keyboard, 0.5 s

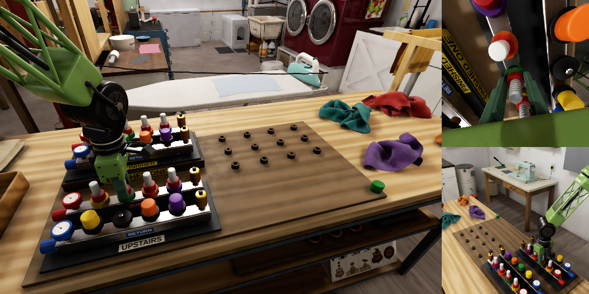R -240 429 403, -1 100 0, 24 0 -97, 32. Base. Camera 1367, 0 59 81, 100 0 0

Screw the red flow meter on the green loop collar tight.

> e3 x10
